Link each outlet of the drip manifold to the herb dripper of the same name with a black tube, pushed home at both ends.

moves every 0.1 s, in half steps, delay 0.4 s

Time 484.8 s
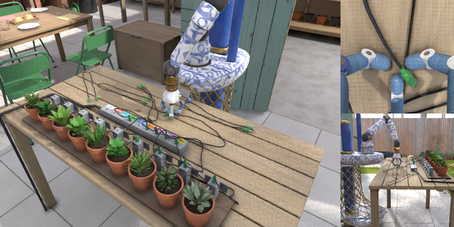C536 R502682504500600500410500457023t500482633i517510633m482510632e546551509

Rt500504500i496498500m501499500
Rt500504500i500501500m499501500
Rt500504500i501501500
R500502500t500504500
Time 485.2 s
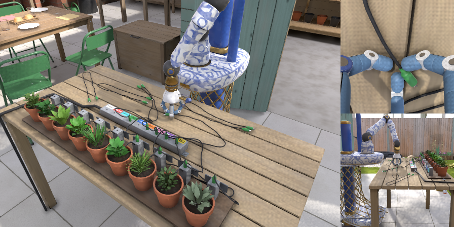C536 R502682504500600500410500457013t500486632i512507632m487508632e546551509

Rt500504500
Rt500504500
Rt500504500
Rt500505500
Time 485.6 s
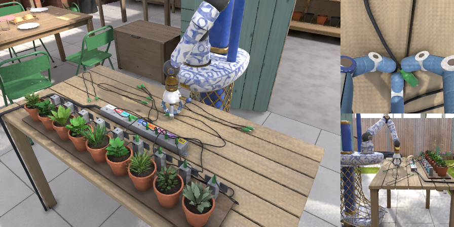C536 R502682504500600500410500456011t500491632i512507632m486508632e546551509

Rt500505500
Rt500505500
Rt500501499i498498499m502499499
Rt500502498i495496497m505497498
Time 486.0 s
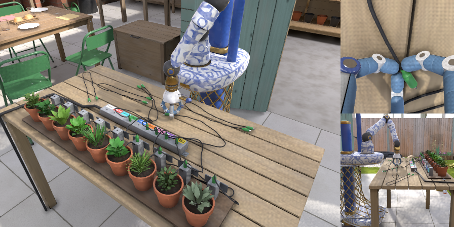C536 R502682504500600500410500456008t500495632i513508632m486508632e546551509

Rt500504496i492494495m508495496
hold
R500500500
R500494500t500503498i495496497m502499499
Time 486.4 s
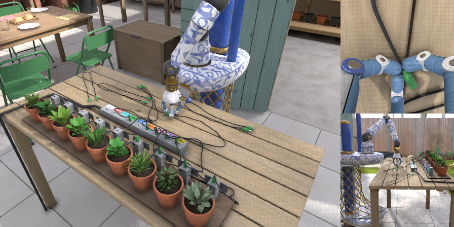C536 R502682504500600500410500456006t500497632i512508632m487508632e546551509

R501486502t500502500i497497499m500500501
R504474502t500502499
R506464501
R507458500m501500499
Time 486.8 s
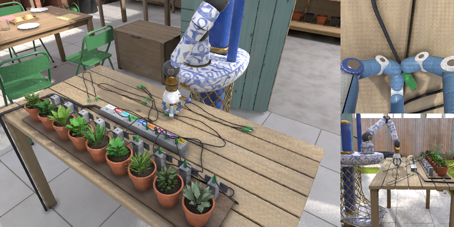C536 R502682503500600500410500457002t500498631i511508632m490505630e546551509

R508460501e523476525
R506476501t500503498i496497497e516488516
Ri496497498e505498504
hold
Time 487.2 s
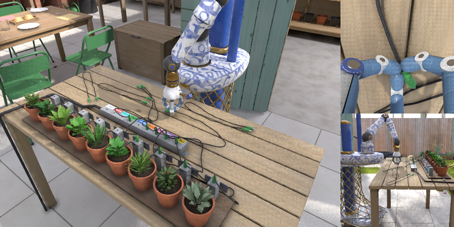C536 R503676504500600500410500456003t500497632i511507633m489506632e548547512

hold
R500498500
hold
R496488498
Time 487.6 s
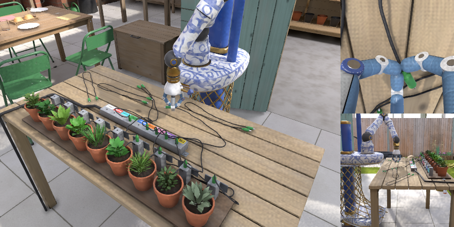C536 R504672504500600500410500457003t500498632i511508633m489506631e551543516

R494470495498504501500
R483448483492518503500
R468432469483538507500e518468542
R456426455475552510500m502499499e519472540
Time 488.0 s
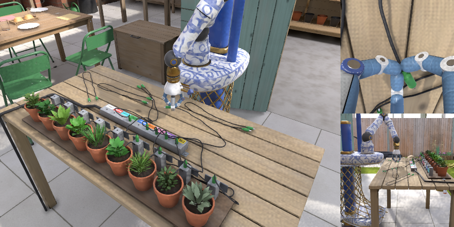C536 R503671503500600500410500457003t500497632i511508633m489506631e551543516

R451432449471556511500i495496497e514480529
R445442444470558509500t500504497i494496496m503498498e506486518
R441448442467558506500i494495496m504498498e498492511
R440454440465556503500t500505496i493495495m505498497e494496505
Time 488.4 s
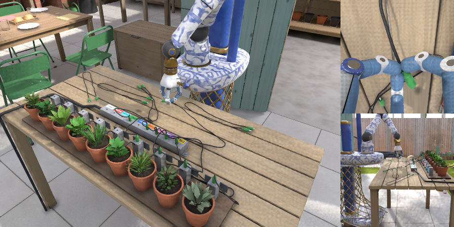C536 R498659498495600492403493475003t500498632i511508633m489506631e554538522

R441458439463554500500t500506496i492494495m505498497e486498498
R438464438459556498500e479500495
R437468437458554496500e475502489
R437472437455552493500m505497497e473508480
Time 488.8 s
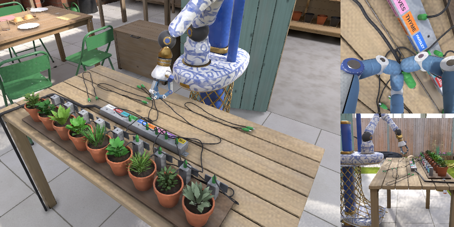C536 R485646485482595473403487521002t500498632i511507633m490505631e555535527

R436478435451550491500e475518471
R435484433450550489500e479532461
R436490435448548486500e484544450
R437500437447544484500i492494494e482556441
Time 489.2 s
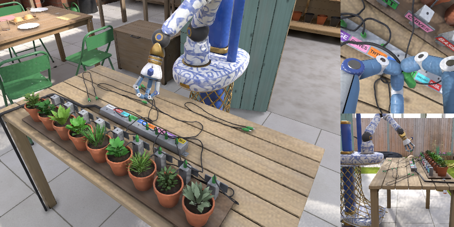C536 R471638471469585456420502560002t500498633i511508633m491505631e551535525

R437510437446540482500e477566438
R438526438446536480500e473578435
R444546442448532478500
R457556457458524483500
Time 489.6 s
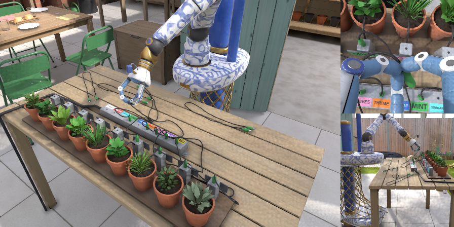C536 R455635455456566439452540578001t500498633i511507633m491505631e545544514

R475552479478512494500
R491538494
R499518498i493495495m504498497
Rt500504498i495496497m501499499
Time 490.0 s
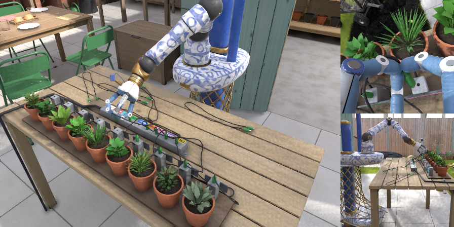C536 R444642443450551430476570568001t500498633i511507633m491505631e539557504

Rt500503498i496496497
hold
hold
R500500503m502499499
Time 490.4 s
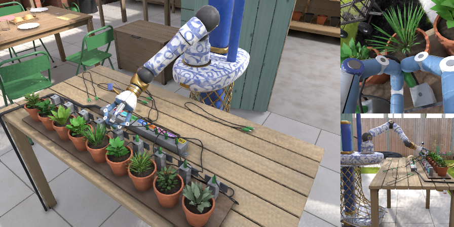C536 R442648441448547429479574564002t500498633i511508633m491505631e537566499

R500502507
R503504510
R503504510
R501506509
R501506509
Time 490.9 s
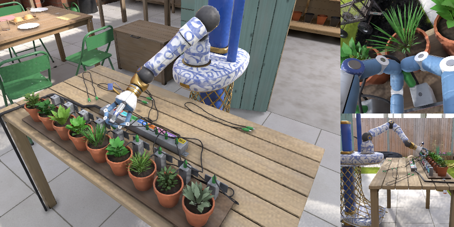C536 R442648442448547429479574564002t500498633i511507633m490505631e537566499

R502508506
R502510503
R500510500
R502508499
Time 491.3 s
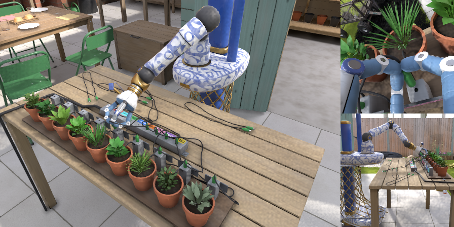C536 R442649444448547429479574564002t500498633i511507633m490506631e537567499

R502508499
R500508497
R500500500
Rt500505497i494496496m503499498
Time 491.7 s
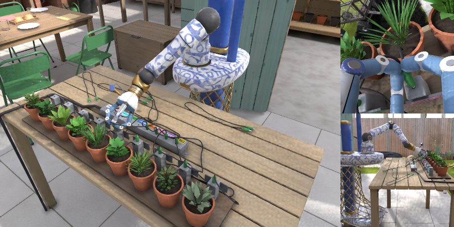C536 R443651444448547429479574564002t500498633i511507633m490506631e537568498

hold
hold
hold
hold
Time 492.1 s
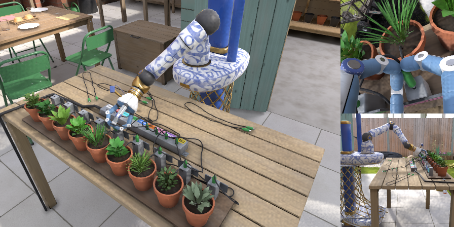C536 R443652444448547429479574564002t500497633i511507633m490505631e537569498

hold
Rt500505496i493495495m504498497
R501502502
Rt500506496i492494494m505497497
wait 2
R501504502512500489500i493495495m504498498
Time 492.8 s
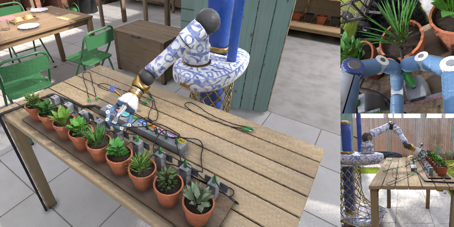C536 R443652444448547429479574564002t500498633i511507633m490505631e537569498

R502504503523500481500t500505497i494496496m503499498
R502502506529498479500t500503498i496497498m501500500
R503502505531498478500
R503500505529498479500i496498497
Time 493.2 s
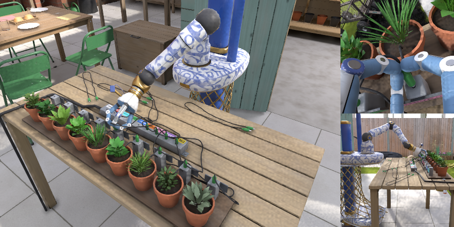C536 R443652444449549429479573565002t500497633i511507633m491505631e536566499

R503498505529498482500e440456543
R502498503527498483500
R500498503524498483500
R499500506528498480500
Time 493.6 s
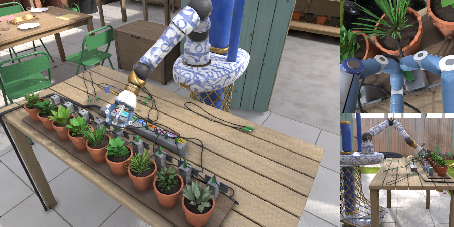C536 R444653445457567439489563577003t500496634i512505634m490505632e528556505

R502504506530498481500
R502506506530500481500
R502506506531498478500
R502508503531498478500
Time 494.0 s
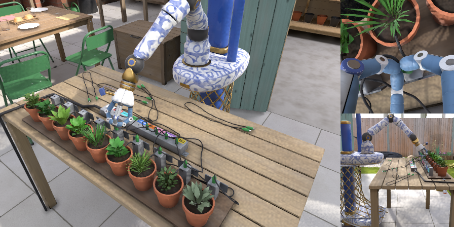C536 R445652446470584455495546589003t500497633i512506633m490506632e520552509

R500510500530498481500
R499512498530498481500
R499512498529496479500
R500512500520498483500
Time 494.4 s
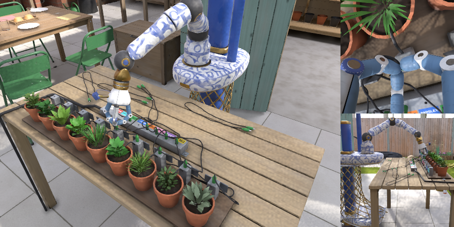C536 R445653448482594472499528596003t500497633i512506633m490506632e520560505

R501512502509498491500
hold
R504510499500500497500
hold
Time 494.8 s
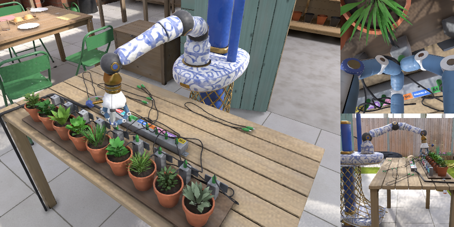C536 R445653448496600494500506600003t500497633i512507632m490506632e511573501

hold
R504510499t500507495i490494494m506496495
R506512498t500511492i485491490m511493491
R508514497i484491489m512493491
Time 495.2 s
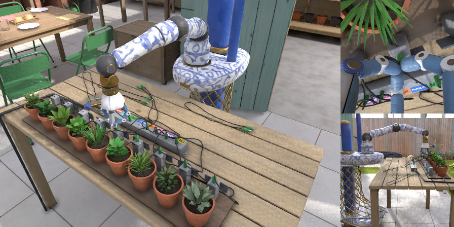C536 R445654448499600499500501600003t500498632i512507632m490506632e508576501

R508518497t500512492i484490489m511493491
R505520497t500512491i483490488m512493490
R503522498i483489488
R502524499t500512491i482489487m513492489
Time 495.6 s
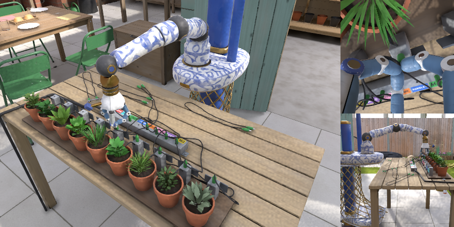C536 R446654448499600499501501600001t500498632i512507632m492505631e508576501

R504526499t500513491i482488487m514492489
R503526498m515492488
Rt500513490i482487486m515492487
Rt500514490i481487486m516492487
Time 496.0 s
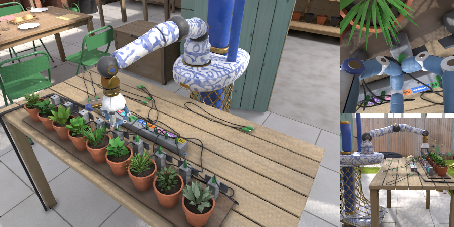C536 R446655448498600499501501600001t500499631i511508631m491505631e508576501

Rt500514489i480486485m516492486
Ri480486484m517491486
R504516499t500510491i483488487m514493488
R504510499t500496498i494494495m503499496
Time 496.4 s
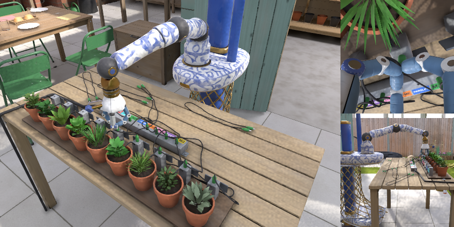C536 R446656448498600499501501600000t500499631i511509631m491504630e508577501

R503506500t500482501i506501500m492506501
R503500498t500478503i510504502m488509503
R502494496t500478503i511507503
R500492497t500484502i507505502
R500492500t500490501i503502501
R501488502t500494500
R505482506t500497500
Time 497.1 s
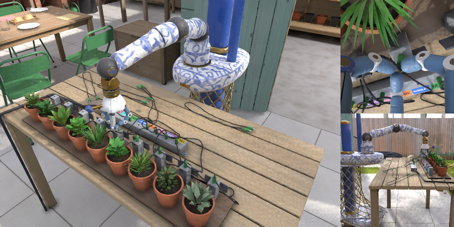C536 R446656448499600499501501600016t500485631i515508631m486508631e508577501

R508476511t500500501i499500500
R509470516500496500500t500502501
R506464523500494500500t500506500
R497462537500474500500t500506500
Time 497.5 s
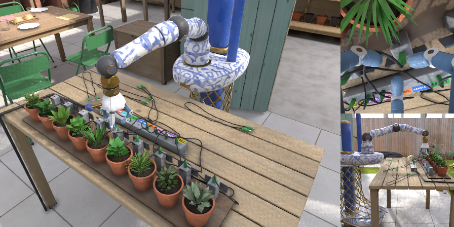C536 R447653448500600498500502600037t500470632i521512633m479512633e509574501

R488460553501446502500
R481464563501428502500t500502500
R477472568501424502500
R473482569501424502500
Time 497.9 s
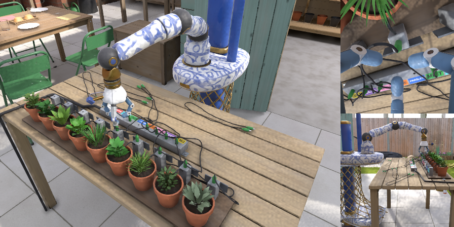C536 R448646453499600498496502600034t500473633i521512633m479512633e512566504

R470488568501422502500
R469492569501424502500
R469494569501424502500e482474530
R467498568502422503500e479478530
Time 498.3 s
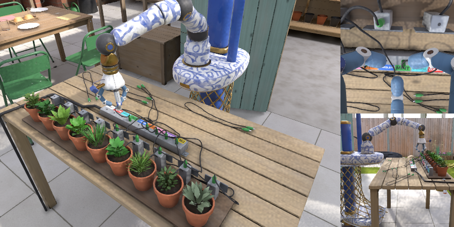C536 R444640465499600498452502588032t500476633i520512633m479512633e511557509

R467502568502422503500
R467504571501424502500
R466506569501424502500
R466508569501424502500
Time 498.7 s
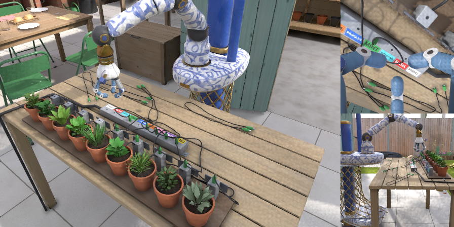C536 R438638480500600498411501546032t500476633i520512633m479512633e507549517

R466510569501424502500
R465512567501424502500
R465516567501424502500
R465518567501424502500
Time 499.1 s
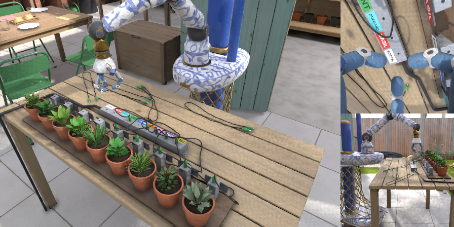C536 R430639497499600499402499482032t500476633i520512633m479512633e499544528

R464520570501424502500
R465522567501426502500
R465524567501426502500
R466528566501424502500
